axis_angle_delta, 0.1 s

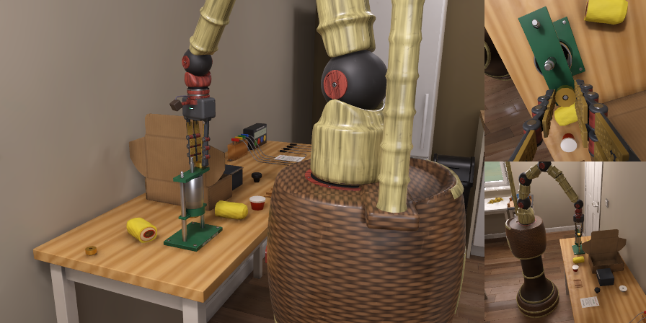R 447 -327 1091, 0 0 -100, 85 -53 0, 27. Base. Camera 83 917 1432, 18 -95 -26, -98 -19 -1

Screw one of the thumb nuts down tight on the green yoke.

position: -0.1 -0.1 0.0; rotation: 0.00 0.01 -1.00 13.0; gripper: 2.2
